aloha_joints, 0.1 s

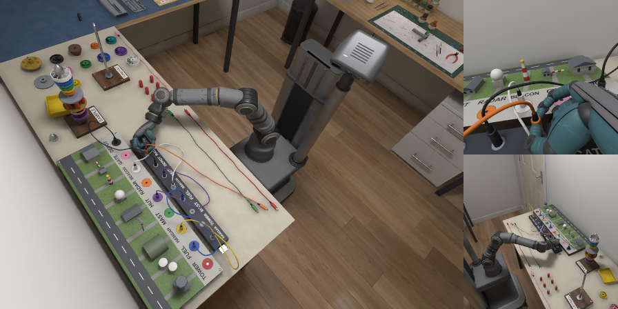R joints 21 25 -22 77 70 65 -19, 574 -159 48, 29 75 -59, 92 -39 -5, 2, tips 15 28 91, 18 47 93, 5 38 53. Torso joints 231. Base. Camera 805 411 987, -43 -33 -84, -75 65 13
[0.359, 0.434, -0.382, 1.343, 1.230, 1.139, -0.332, 0.02, 0.015, 0.028, 0.091, 0.018, 0.047, 0.093, 0.005, 0.038, 0.053, 0.231, 0.000, 0.000, 0.000]

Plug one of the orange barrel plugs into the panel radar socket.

[0.357, 0.427, -0.381, 1.362, 1.230, 1.133, -0.342, 0.00, 0.016, 0.037, 0.086, 0.017, 0.037, 0.087, 0.005, 0.038, 0.053, 0.231, 0.000, 0.000, 0.000]
